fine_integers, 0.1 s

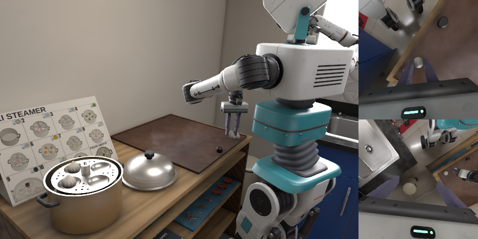R 300 -351 396, 0 0 -100, 34 94 0, 128. L 385 -38 58, 0 0 -100, 39 92 0, 34. Base. Camera -519 868 558, 80 -51 -33, -52 -85 5
29972,-35084,39583,-5397,-30930,-13,12800,38542,-3795,5776,6182,30766,-44,3364,0,0,0

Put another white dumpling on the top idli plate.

29977,-35034,39590,-5397,-30931,-1,12800,37525,776,7708,6118,30824,-14,3234,-1,7,2
